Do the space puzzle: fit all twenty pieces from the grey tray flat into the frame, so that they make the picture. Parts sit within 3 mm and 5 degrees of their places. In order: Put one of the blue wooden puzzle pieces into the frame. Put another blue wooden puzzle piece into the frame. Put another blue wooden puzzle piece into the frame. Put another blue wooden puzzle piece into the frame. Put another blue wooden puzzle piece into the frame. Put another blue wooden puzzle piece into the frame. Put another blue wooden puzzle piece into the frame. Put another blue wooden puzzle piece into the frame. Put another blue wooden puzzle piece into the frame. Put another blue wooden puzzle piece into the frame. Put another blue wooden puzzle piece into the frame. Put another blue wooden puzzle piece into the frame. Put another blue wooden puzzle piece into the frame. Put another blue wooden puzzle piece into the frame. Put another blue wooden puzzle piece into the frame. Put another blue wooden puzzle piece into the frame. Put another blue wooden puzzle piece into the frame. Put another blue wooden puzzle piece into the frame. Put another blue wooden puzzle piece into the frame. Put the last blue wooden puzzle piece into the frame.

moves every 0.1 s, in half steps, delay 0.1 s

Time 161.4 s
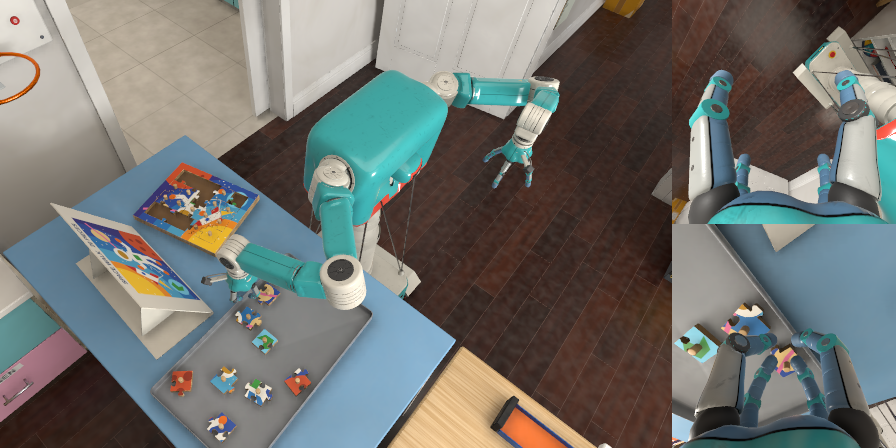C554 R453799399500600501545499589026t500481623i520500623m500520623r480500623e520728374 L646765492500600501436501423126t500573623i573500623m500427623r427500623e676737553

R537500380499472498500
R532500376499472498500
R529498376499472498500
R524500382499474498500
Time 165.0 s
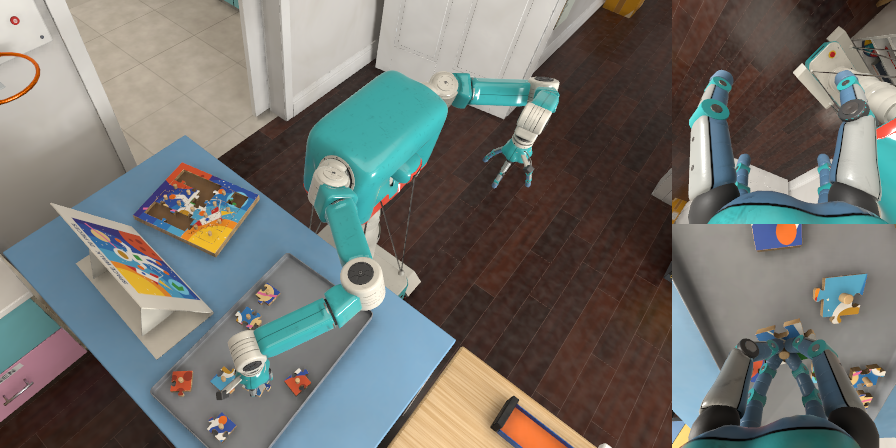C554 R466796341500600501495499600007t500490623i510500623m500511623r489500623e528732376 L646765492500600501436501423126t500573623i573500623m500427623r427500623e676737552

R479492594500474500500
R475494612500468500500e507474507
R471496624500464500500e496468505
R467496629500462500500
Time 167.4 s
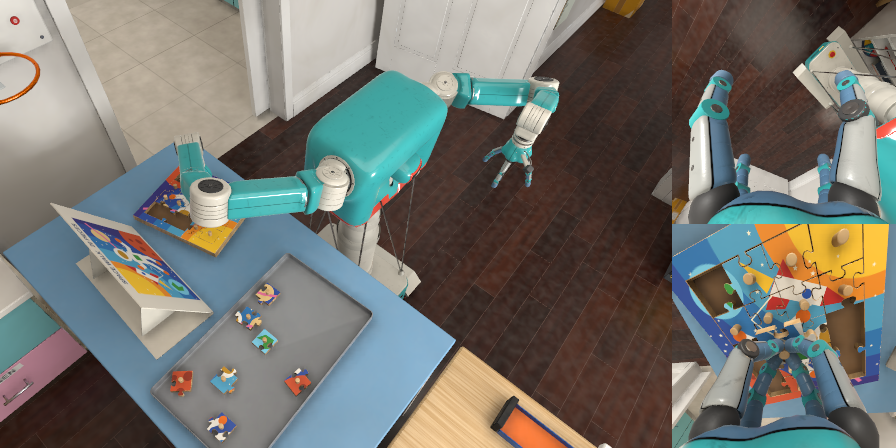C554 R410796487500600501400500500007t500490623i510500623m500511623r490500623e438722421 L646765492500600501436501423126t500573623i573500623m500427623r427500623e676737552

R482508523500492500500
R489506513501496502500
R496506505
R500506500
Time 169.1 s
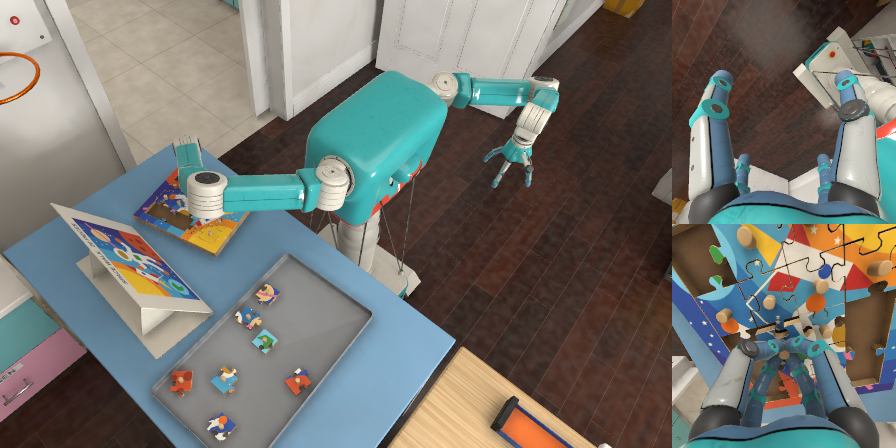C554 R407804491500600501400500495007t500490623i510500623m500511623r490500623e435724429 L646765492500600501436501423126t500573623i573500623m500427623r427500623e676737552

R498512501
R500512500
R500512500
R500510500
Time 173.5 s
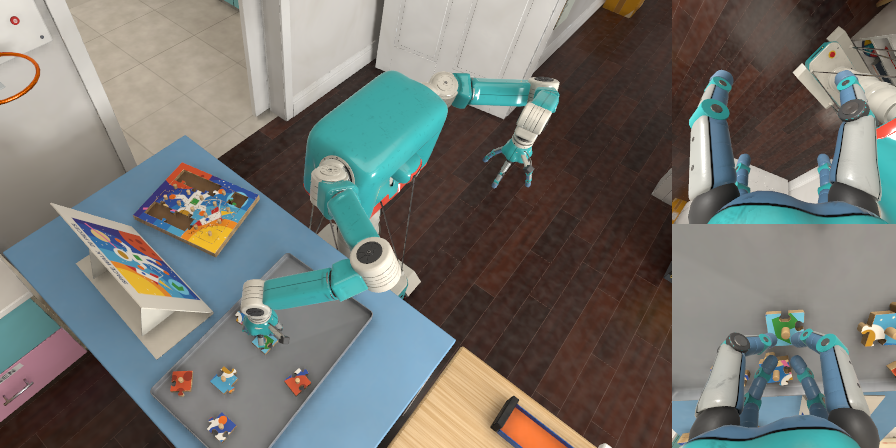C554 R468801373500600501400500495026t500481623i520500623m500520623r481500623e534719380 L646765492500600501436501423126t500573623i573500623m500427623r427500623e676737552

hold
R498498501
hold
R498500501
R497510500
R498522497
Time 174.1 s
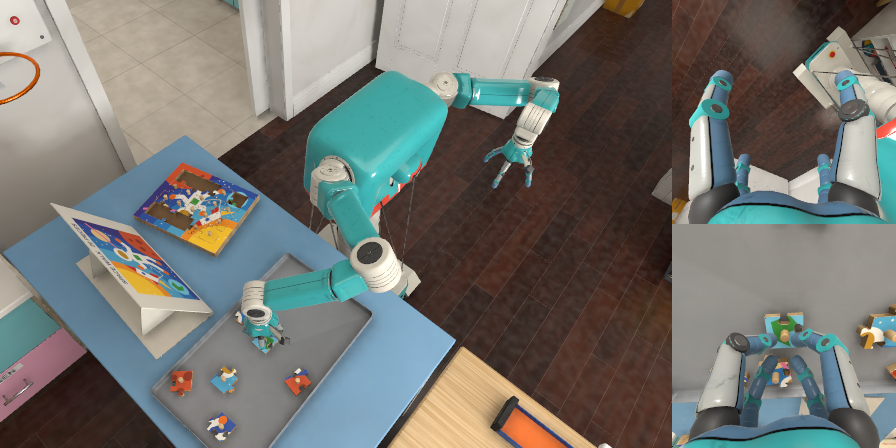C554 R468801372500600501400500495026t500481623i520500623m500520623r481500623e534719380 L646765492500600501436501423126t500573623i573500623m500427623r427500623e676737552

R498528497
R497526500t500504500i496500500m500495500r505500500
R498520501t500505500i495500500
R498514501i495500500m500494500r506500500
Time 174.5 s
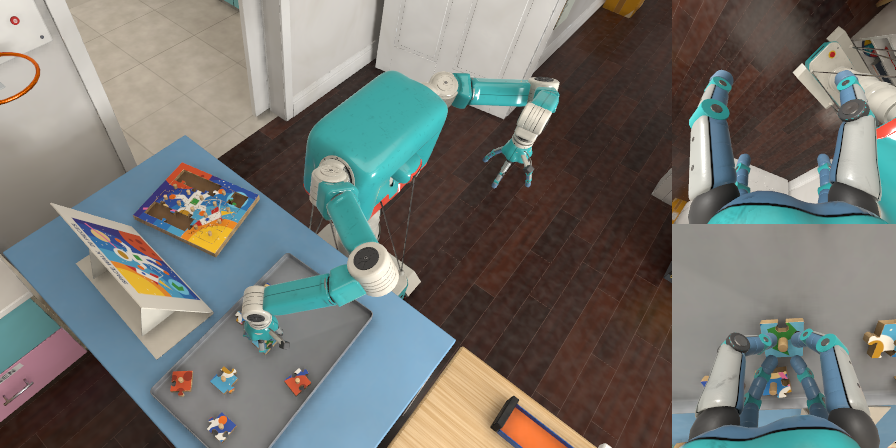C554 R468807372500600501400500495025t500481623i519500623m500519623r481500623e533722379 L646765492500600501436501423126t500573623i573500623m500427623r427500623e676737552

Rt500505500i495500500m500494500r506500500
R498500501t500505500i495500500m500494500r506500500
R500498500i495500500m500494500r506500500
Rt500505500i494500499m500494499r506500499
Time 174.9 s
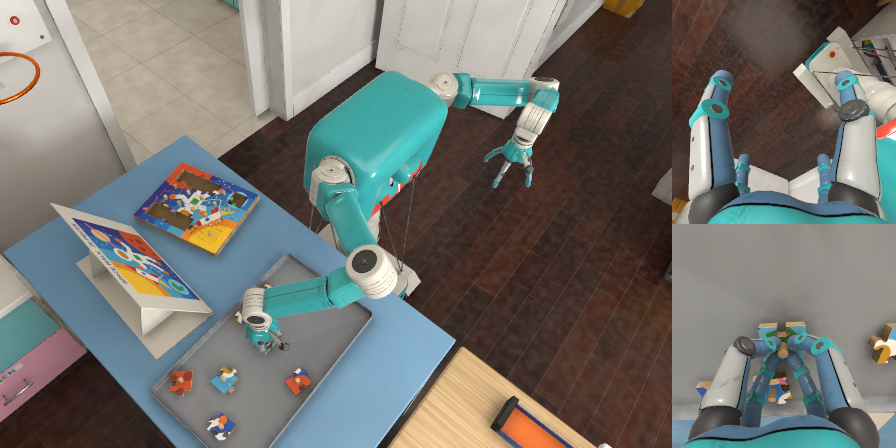C554 R468809372500600501400500495012t500487623i514500623m500513624r488500624e532723378 L646765492500600501436501423126t500573623i573500623m500427623r427500623e676737552

Rt500499500i494500500m500499499r502500499
Rt500503498i495500497m500494496r506500496
Rt500507496i490500494m500489494r511500494
R498488501t500508496m500488494r512500493
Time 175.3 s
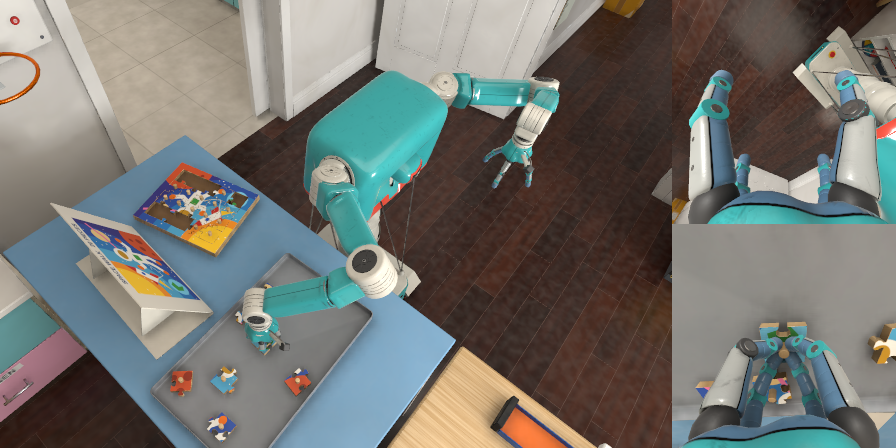C554 R468809372500600501400500495009t500489623i511500624m500511623r489500624e532723378 L646765492500600501436501423126t500573623i573500623m500427623r427500623e676737552

R498476501t500506497i492500495m500491496r510500495
R498462501
R498454501500502500500
R494450509500504500500
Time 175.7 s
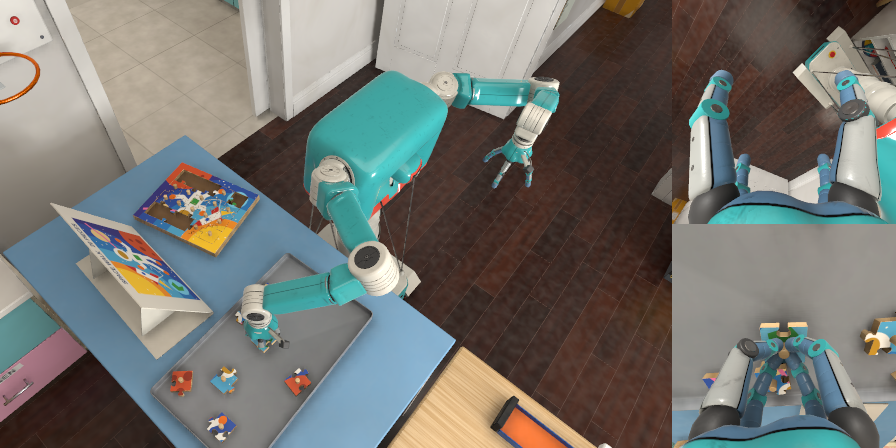C554 R468803372500600501400500495007t500489623i511500623m500510623r490500623e533721379 L646765492500600501436501423126t500573623i573500623m500427623r427500623e676737552

R487456519500506500500
R475468538500514500500
R462480557500520500500
R452488577500526500500
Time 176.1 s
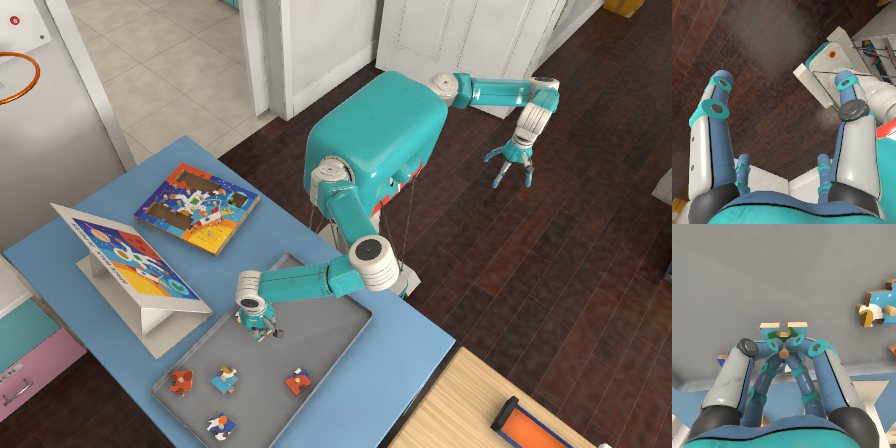C554 R464796377500600501400500503007t500489623i511500623m500510623r490500623e533717380 L646765492500600501436501423126t500573623i573500623m500427623r427500623e676737552

R445494591500532500500i491500496m500490495r510500495
R445496601500536500500t500506497
R446496610500538500500i491500495
R449496613500536500500i490500495r511500495
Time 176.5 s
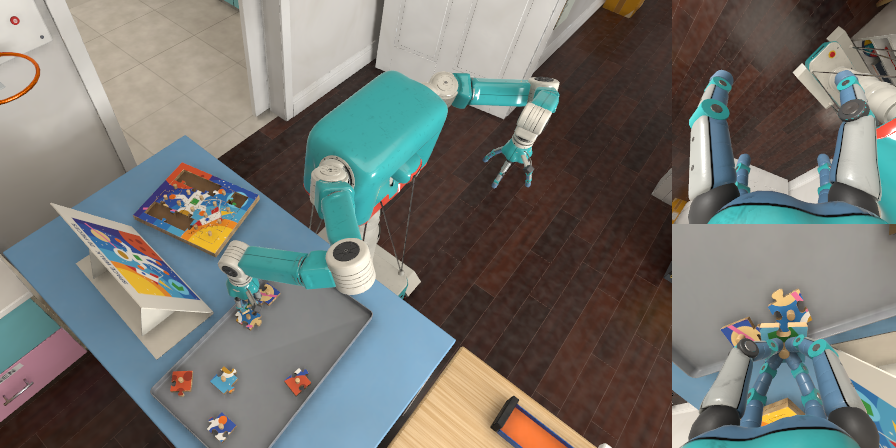C554 R453795398500600500404500527007t500490623i511500623m500510623r490500623e520716377 L646765492500600501436501423126t500573623i573500623m500427623r427500623e676737552

R451496614501536502500
R457496615501536502500
R461498617500536500500
R464498617500538500500
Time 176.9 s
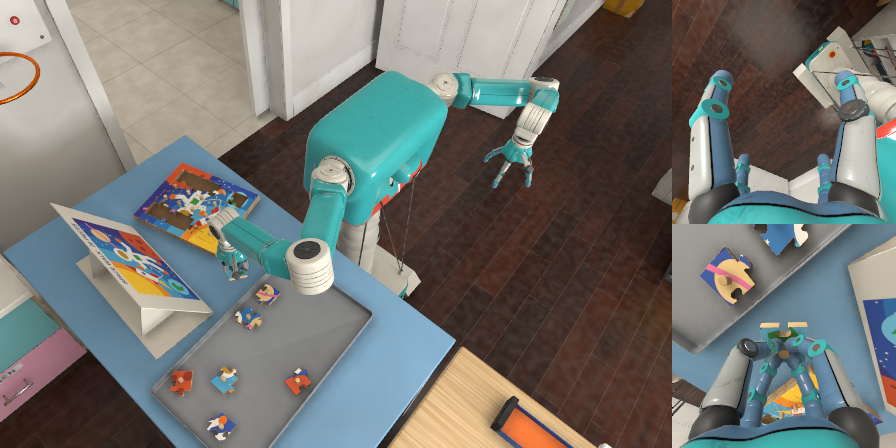C554 R444795422500600500414500552007t500490623i511500623m500510623r490500624e499717377 L646765492500600501436501423126t500573623i573500623m500427623r427500623e676737552

R468496619501538502500
R473496620501536502500
R478496620500536500500
R480496620500538500500
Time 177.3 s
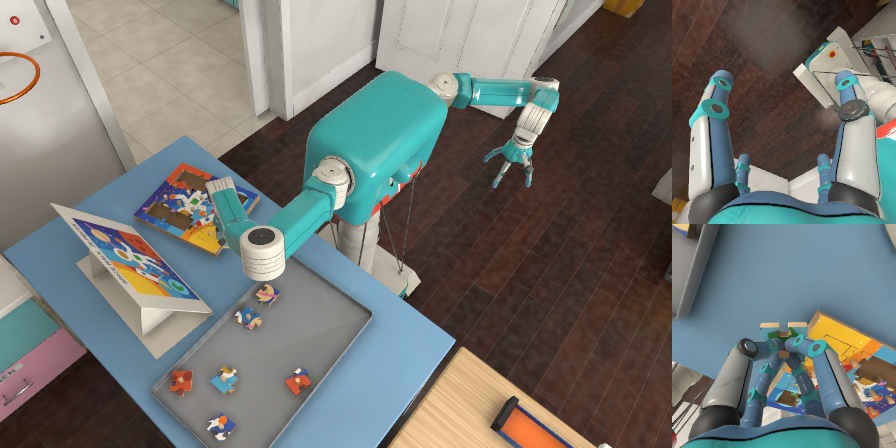C554 R438795448500600500432500573007t500490623i511500623m500510623r490500624e473718385 L646765492500600501436501423126t500573623i573500623m500427623r427500623e676737552

R483498620502538499500
R488498617503534500500
R491500610501532502500
R495502595501530502500
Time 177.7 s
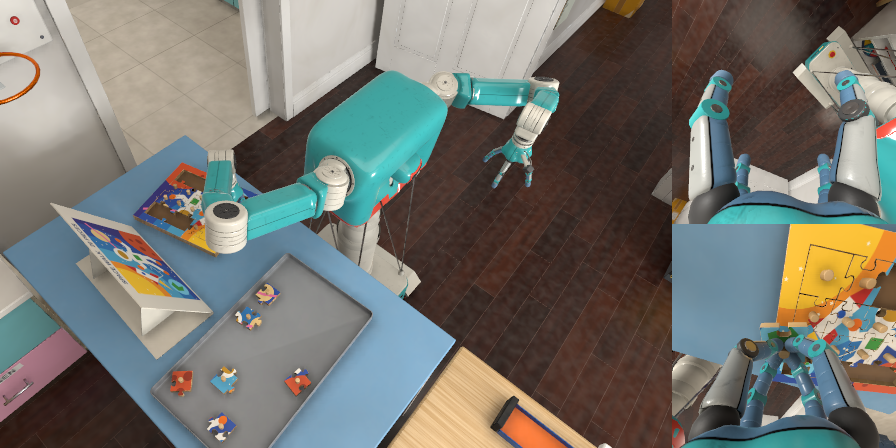C554 R436795474500600501454499589007t500490623i511500623m500510623r490500624e451720402 L646765492500600501436501423126t500573623i573500623m500427623r427500623e676737552

R498504580500524500500
R499506560500518500500
R499508543500514500500
R499508526
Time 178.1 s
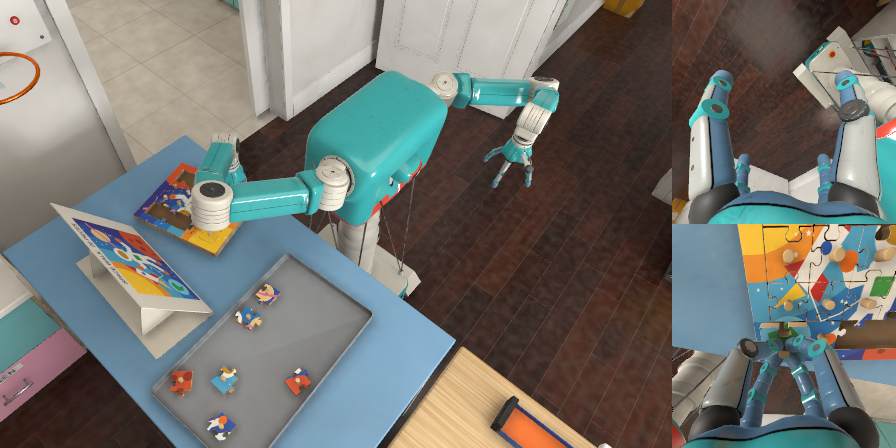C554 R436796489500600500470500595007t500490623i511500623m500510623r490500624e440721418 L646765492500600501436501423126t500573623i573500623m500427623r427500623e676737552

R499506513501504502500
R499506506
R501508502
R500508500
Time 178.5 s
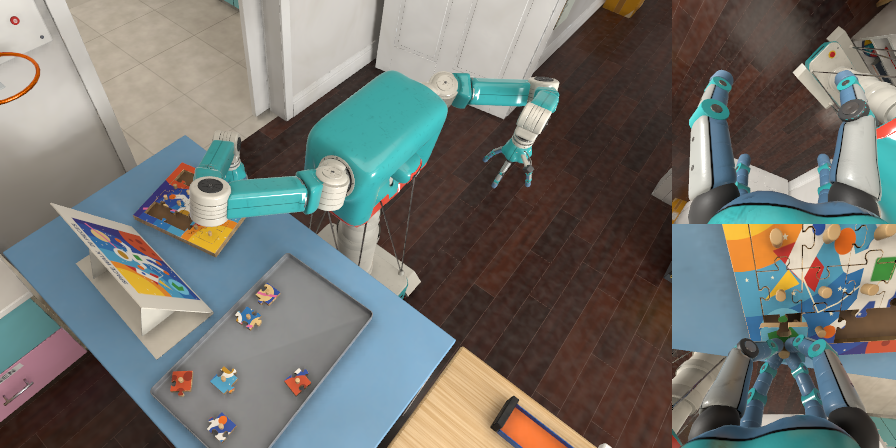C554 R436798492500600501472499596007t500490623i511500623m500510623r490500624e438722422 L646765492500600501436501423126t500573623i573500623m500427623r427500623e676737552

R500506500
R498504501
hold
hold
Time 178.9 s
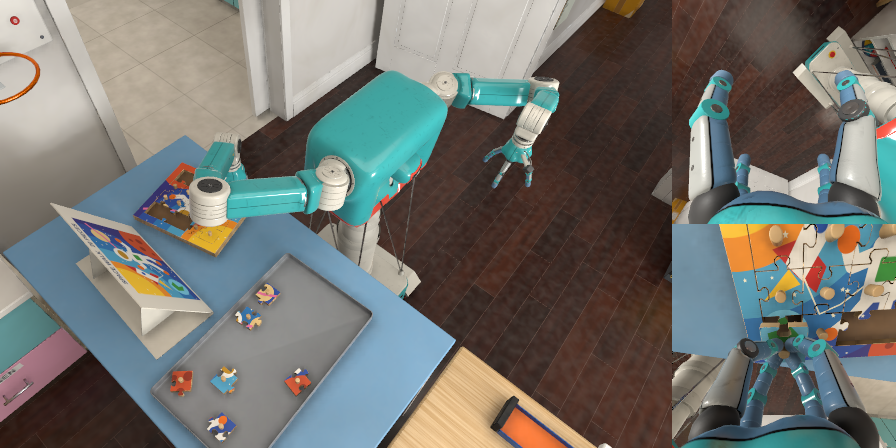C554 R436800492500600501472499596007t500490623i511500623m500510623r490500624e438723423 L646765492500600501436501423126t500573623i573500623m500427623r427500623e676737552

R500498500
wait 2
R500506500500496500500i491499495m499490495r511499493
R502516499500492500500
R503518500
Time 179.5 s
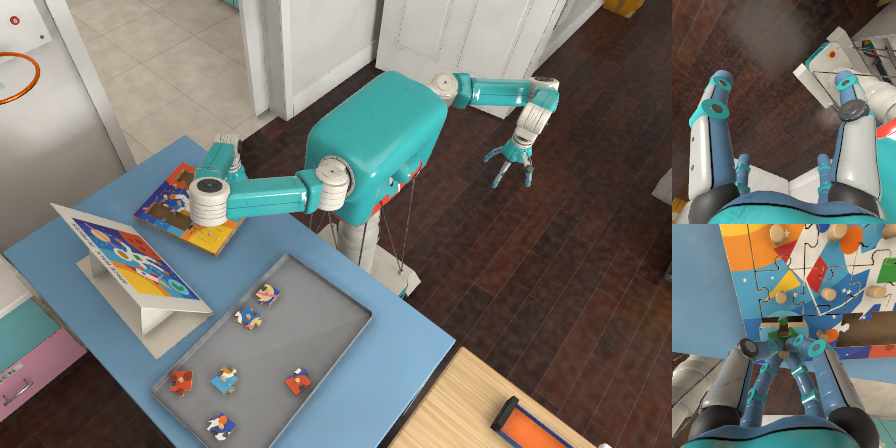C554 R436801492500600501471499596007t500490623i511500623m500510623r490500623e438723423 L646765492500600501436501423126t500573623i573500623m500427623r427500623e676737552

R500516500t500507496i490499495m499490495r511499494
R500512500i490499495m499490495r511499494
R498512501i490499495m499490495r512499494
R498512501i490499495m499489495r512499494
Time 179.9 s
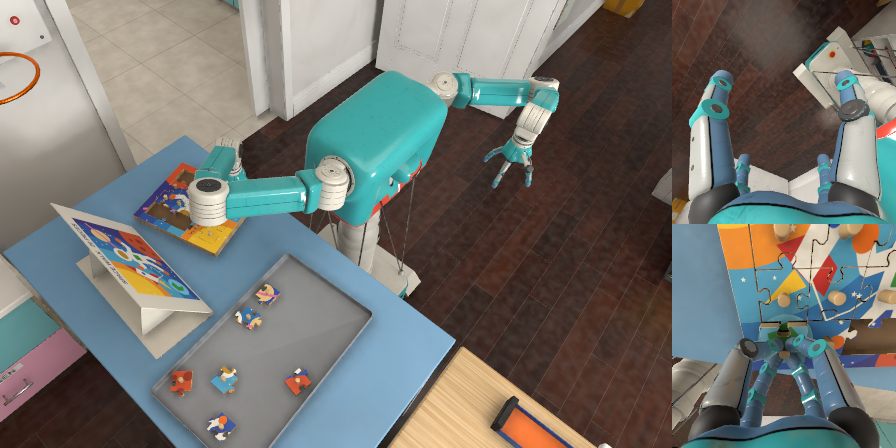C554 R436804492500600501469499595007t500490623i511500623m500510623r490500623e437724424 L646765492500600501436501423126t500573623i573500623m500427623r427500623e676737552

R500512500i489499494m499489494
R500512500i489499494m499489494r512499493
R500510500i489499494m499489494r513499493
R500506500t500508496i489499494m499489494r513499493
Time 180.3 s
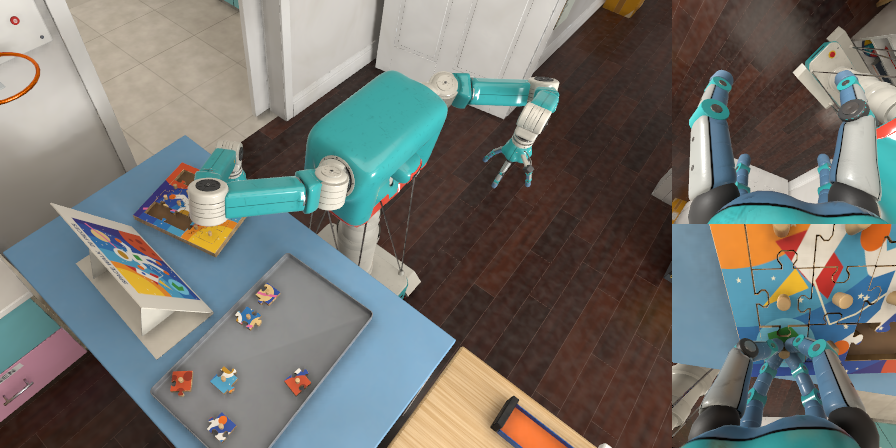C554 R436807492500600501469499595007t500490623i511500623m500510623r490500623e436725424 L646765492500600501436501423126t500573623i573500623m500427623r427500623e676737552

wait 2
R500500500t500504498i494500497m500494497r506500497
Rt500499500i499500500m500499500r501500500
R500498500t500498500i501500500m500501500r498500500
Rt500497500i503500500m500503500r497500500
R500496500t500496500i504500500m500504500r496500500
R500494500t500493500i508500500m500509500r491500500
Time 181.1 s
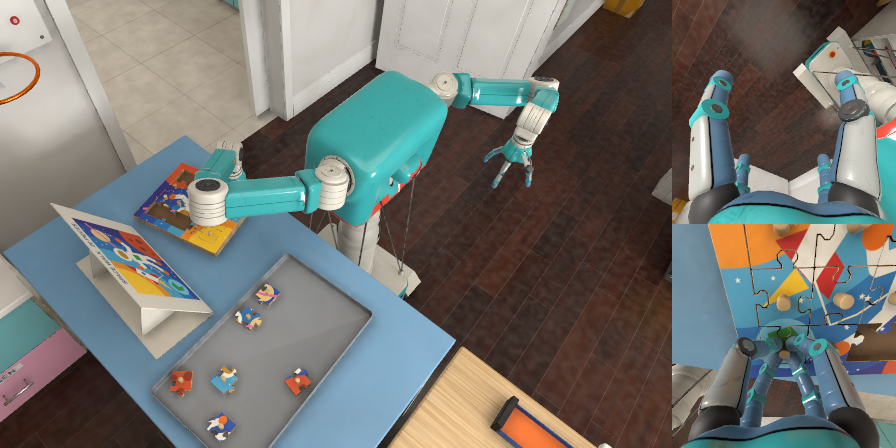C554 R436808492500600501469499595011t500488623i513500623m500512624r488500623e436726424 L646765492500600501436501423126t500573623i573500623m500427623r427500623e676737552

R498486501
R498478501i505500500m500506500r494500500
R500470500i502500500m500502500
R500466497
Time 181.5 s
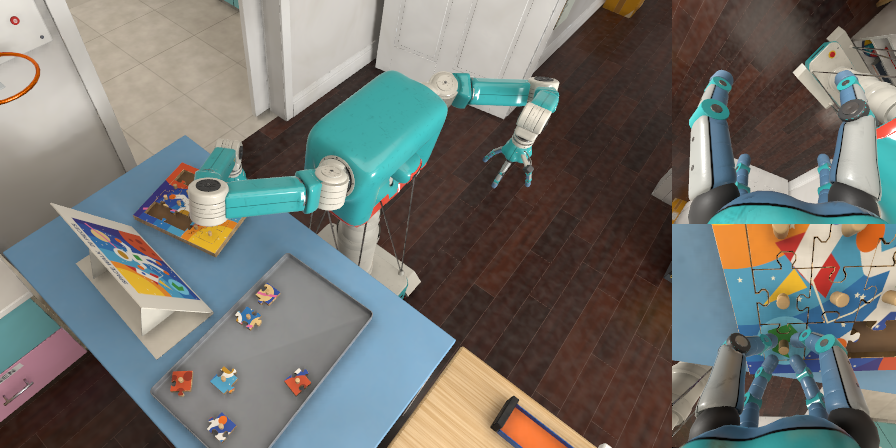C554 R436805492500600501469499595025t500481623i519500623m500519623r481500623e437725424 L646765492500600501436501423126t500573623i573500623m500427623r427500623e676737552

R497466490
R495470476
R494478455
R493488431
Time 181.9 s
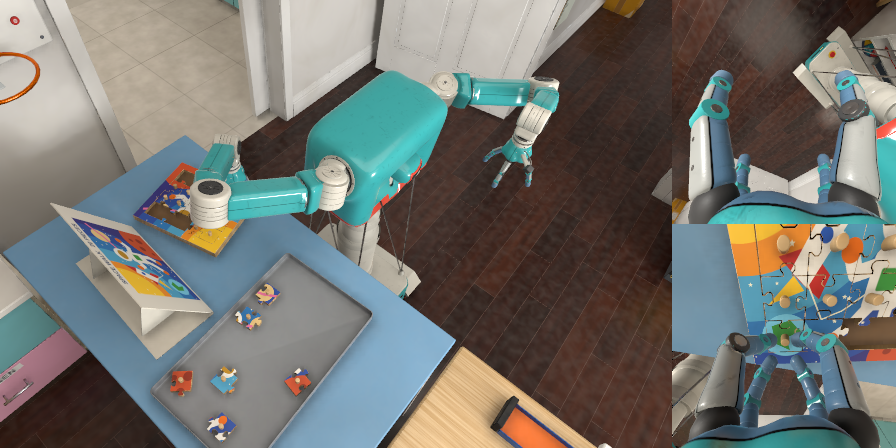C554 R435799489500600501469499595026t500481623i520500623m500520623r480500623e439722420 L646765492500600501436501423126t500573623i573500623m500427623r427500623e676737552

R495496407
R501500391499500498500
R510500380
R516500375
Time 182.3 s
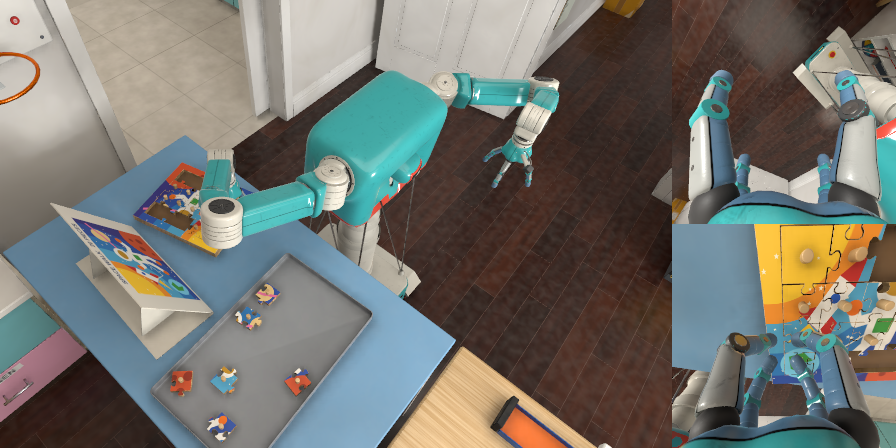C554 R434797471500600501469499595026t500481623i520500623m500520623r480500623e450720403 L646765492500600501436501423126t500573623i573500623m500427623r427500623e676737552

R523498375
R529498376e618492428
R534500379
R537500380
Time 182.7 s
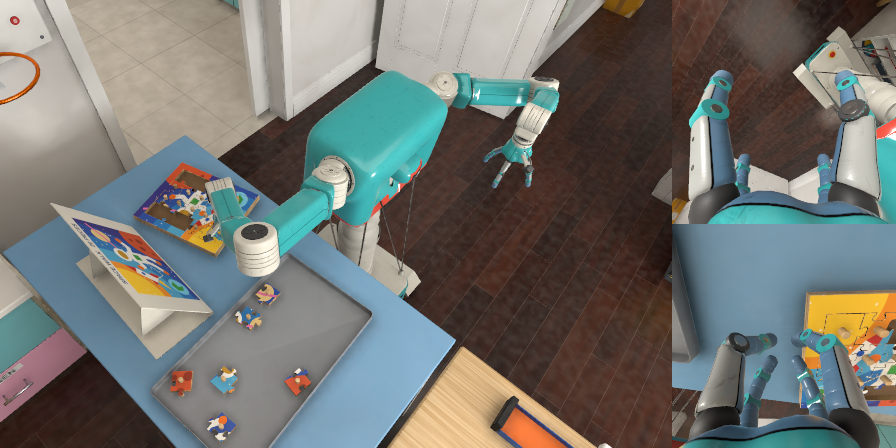C554 R439797444500600501469499595026t500481623i520500623m500520623r480500623e473717385 L646765492500600501436501423126t500573623i573500623m500427623r427500623e676737552

R540500380
R540500380
R538500379
R536498378
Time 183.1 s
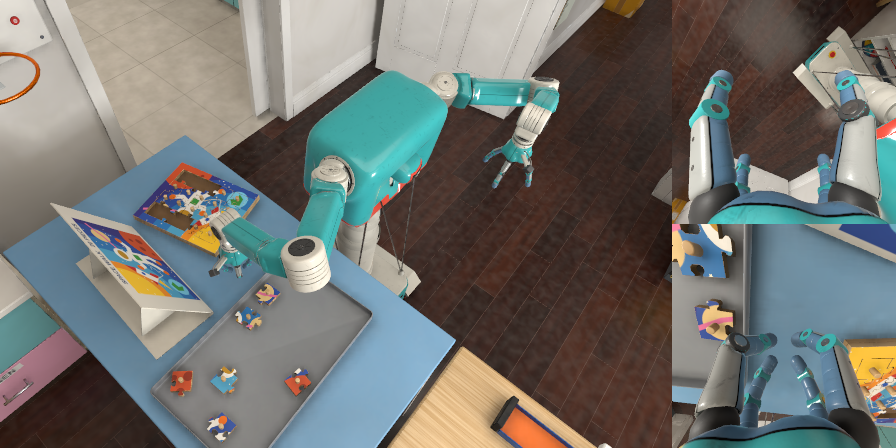C554 R447798418500600501469499595026t500481623i520500623m500520623r480500623e500715377 L646765492500600501436501423126t500573623i573500623m500427623r427500623e676737552

R531498379
R524500376
R514500376
R503500374
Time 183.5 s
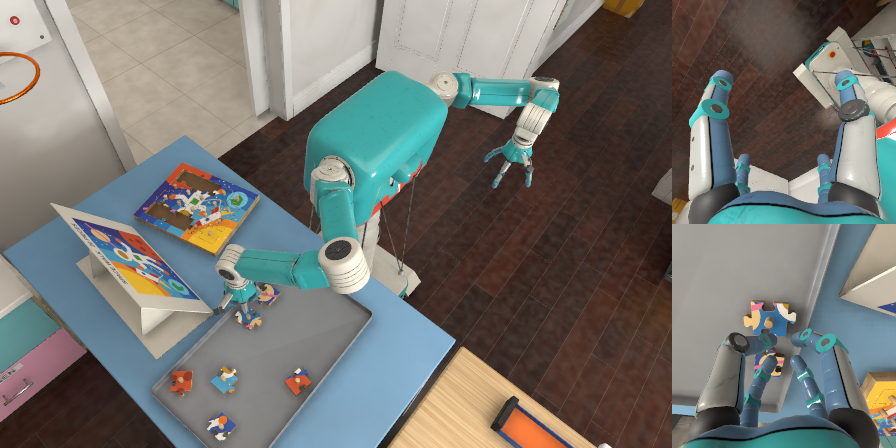C554 R453798391500600501469499595026t500481623i520500623m500520623r480500623e518715377 L646765492500600501436501423126t500573623i573500623m500427623r427500623e676737552

R490500374
R480500376
R467500379
R457498383
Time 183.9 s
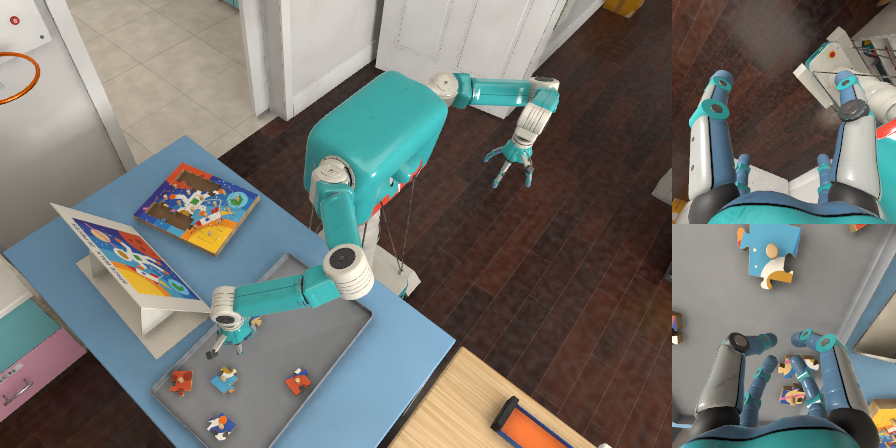C554 R451798364500600502469499595026t500481623i520500623m500520623r480500623e518721376 L646765492500600501436501423126t500573623i573500623m500427623r427500623e676737552

R452498389
R450500396497500500500
R453500411
R460498428e415528505
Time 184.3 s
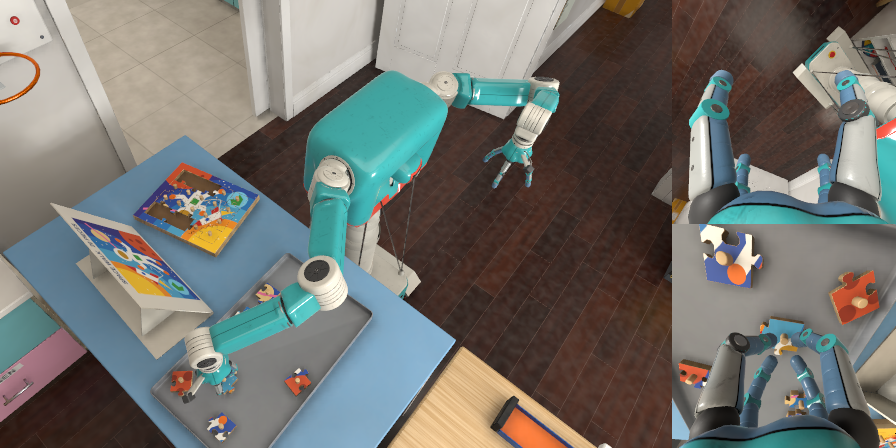C554 R441798340500600502469498595026t500481623i520500623m500520623r480500623e503730373 L646765492500600501436501423126t500573623i573500623m500427623r427500623e676737552

R467496445e425524509
R476496460e441530508
R485498476e465526506
R493498487e481518501
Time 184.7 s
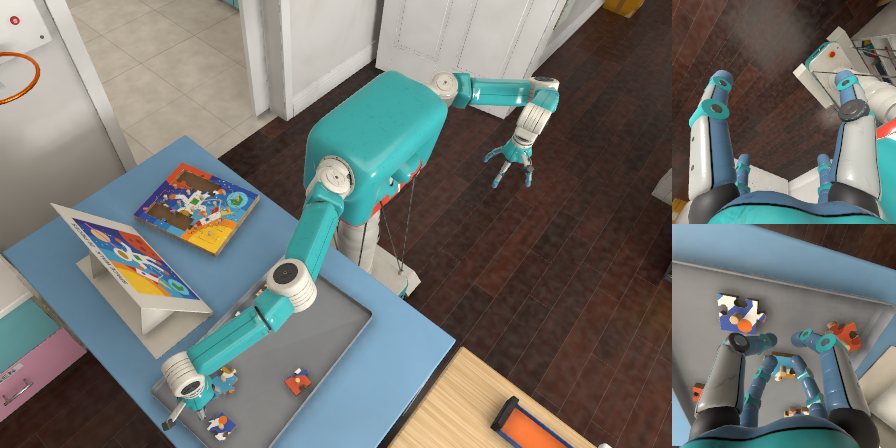C554 R434798327500600501469499595026t500481623i520500623m500520623r480500623e488737375 L646765492500600501436501423126t500573623i573500623m500427623r427500623e676738552

R496496495499500498500
hold
hold
hold
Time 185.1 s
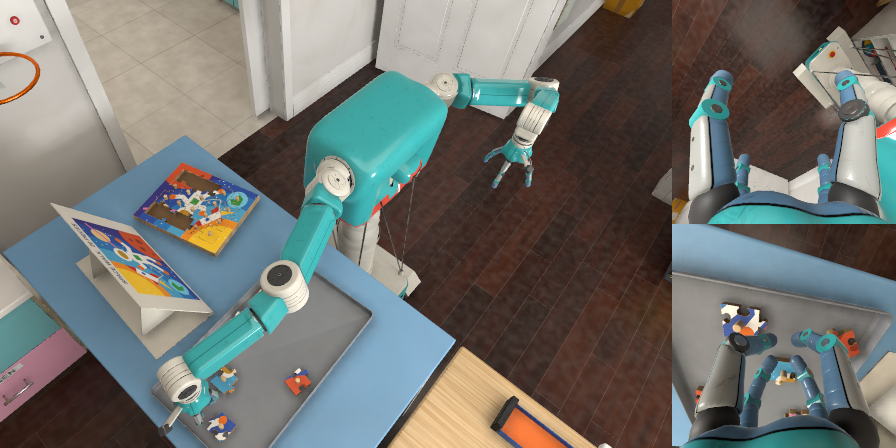C554 R434798325500600501469499595026t500481623i520500623m500520623r480500623e485739376 L646765492500600501436501423126t500573623i573500623m500427623r427500623e676737552

B501500500
B510500500
B524500500
B534500500
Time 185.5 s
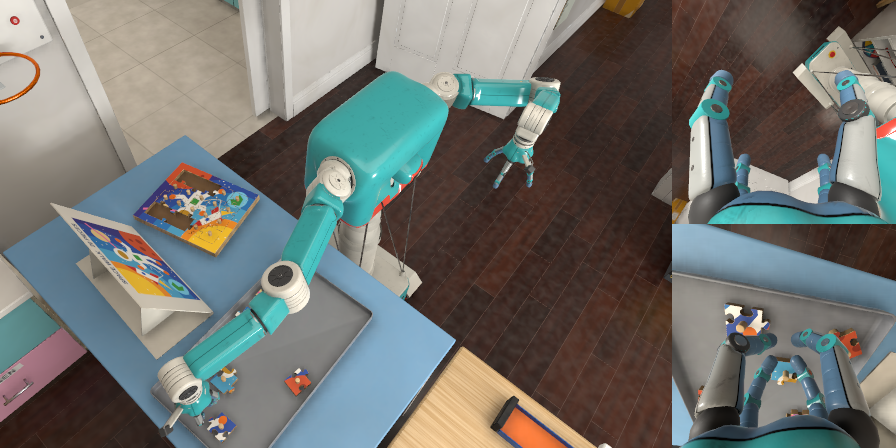C554 R435798324501600500469500595026t500481623i520500623m500520623r480500623e486739375 L647765491501600501436501423126t500573623i573500623m500427623r427500623e677737551

B535500500
B526500499
B512500499
hold
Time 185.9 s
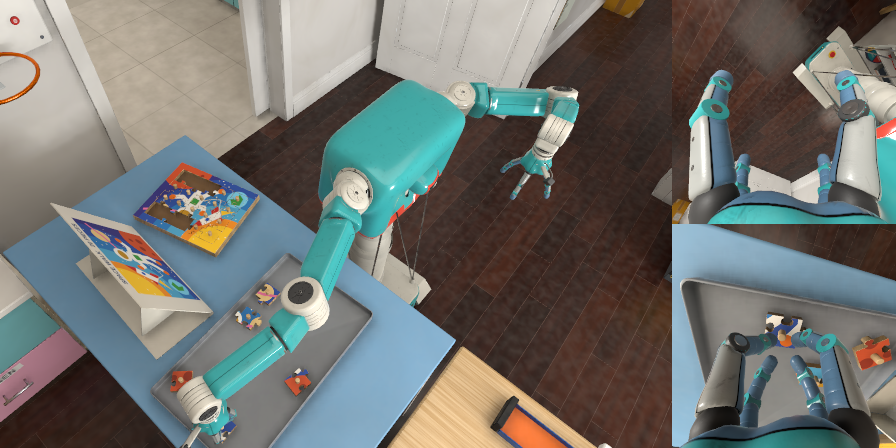C554 R446798315500600501469499595026t500481623i520500623m500520623r480500623e496739366 L658766482500600501436501423126t500573623i573500623m500427623r427500623e687737543

hold
hold
hold
hold
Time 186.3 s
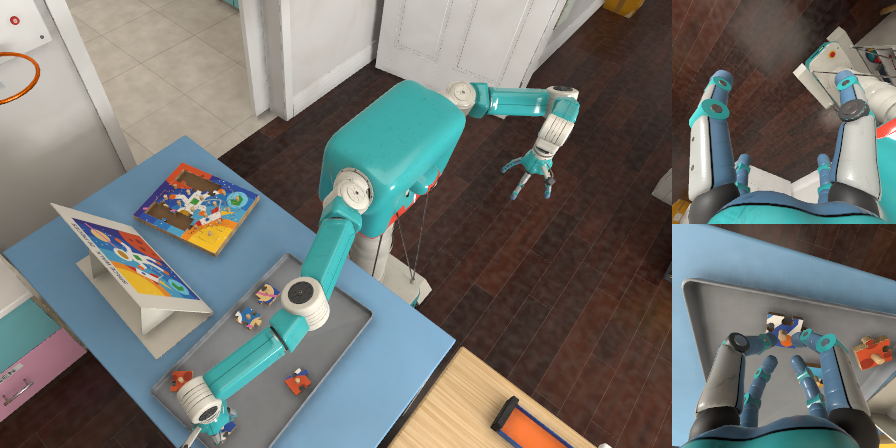C554 R446798315500600501469499595026t500481623i520500623m500520623r480500623e497739366 L658765482500600501436501423126t500573623i573500623m500427623r427500623e688737542

R502514503
R508530504e515526494
R507540503e514540495
R501540504t500503501i495500500m500495500r505500500e505540496
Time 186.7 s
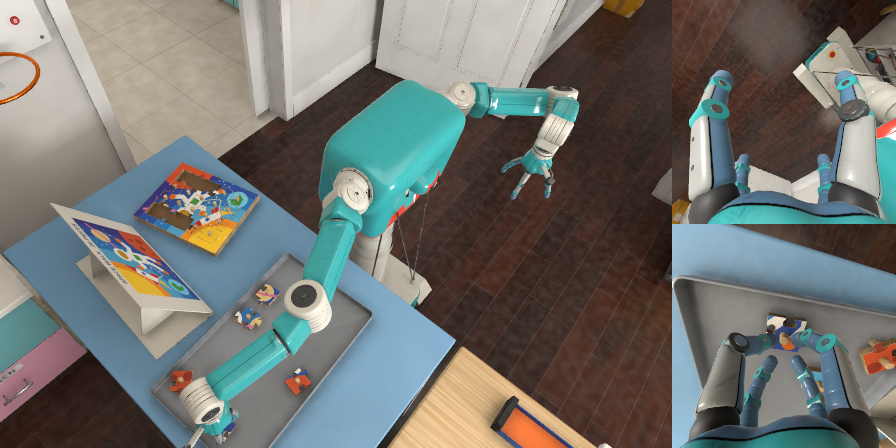C554 R447803316500600501469499595026t500481623i520500623m500520623r480500623e498741365 L658765482500600501436501423126t500573623i573500623m500427623r427500623e688737542

R500530503t500504501m500494500r506500500e499530498
R500516500t500505500i495500500e497520500
R500506500t500506500i494500500m500494500r506500500
Rt500506500i494500500m500494500r506500500
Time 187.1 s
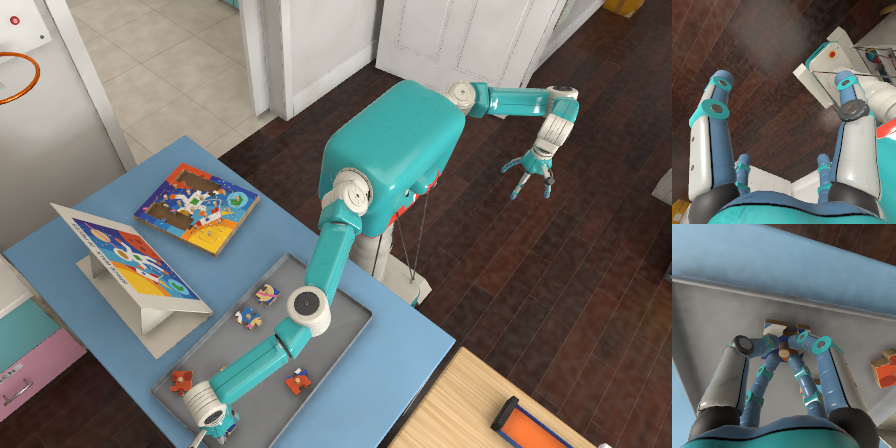C554 R447809316500600501469499595016t500485623i515500623m500515624r485500624e499748365 L658765482500600501436501424126t500573623i573500623m500427623r427500623e688737542

Rt500505500i494500500m500494500r506500500
Rt500506499i494500499m500493499r506500499
Rt500502499i497500499m500497499r503500499
Rt500505497i492500496m500492495r508500496
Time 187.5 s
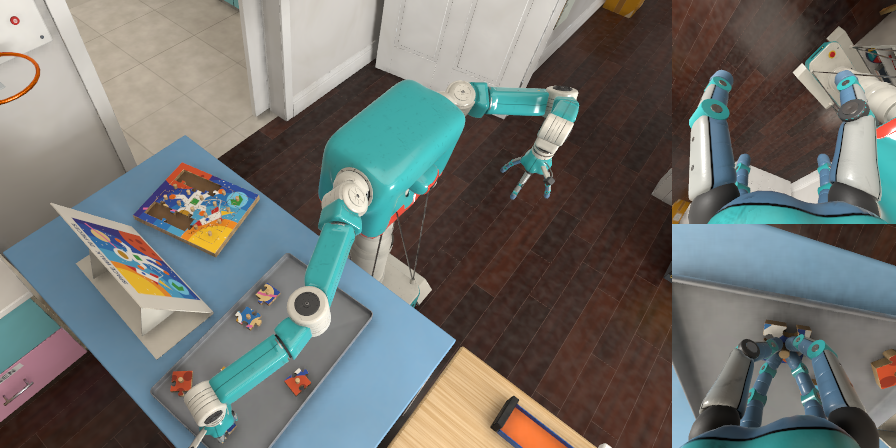C554 R447809316500600501469499595008t500489624i512500624m500511625r489500624e499748365 L658765482500600501436501423126t500573623i573500623m500427623r427500623e688737542

Rt500509495i487500493m500487492r512500493
Ri486500492m500486492r513500492
hold
R500498500m500487493r512500493
